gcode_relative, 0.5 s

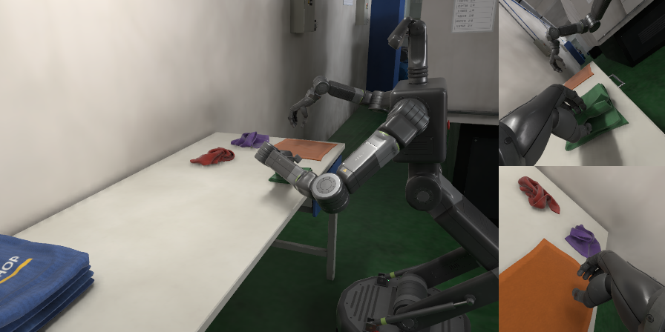R 564 -350 918, 0 0 -100, 100 -1 0, 26, tips 15 27 124, 21 68 125, 4 68 125, -12 68 121, -28 70 109. L 467 92 836, 0 -43 -90, 0 90 -43, 28, tips 15 -25 124, 21 -68 125, 4 -67 125, -12 -66 122, -28 -69 109. Base. Camera -24 1541 1405, 39 -86 -33, -91 -40 -3

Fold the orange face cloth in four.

T1 G91 G1 X0.0 Y0.0 Z0.0 A0.0 B0.0 C0.0 S26.0
T2 G91 G1 X-0.3 Y8.5 Z1.4 A6.8 B0.2 C0.0 S24.4
T2 M100 (middle) -0.2 1.8 0.0
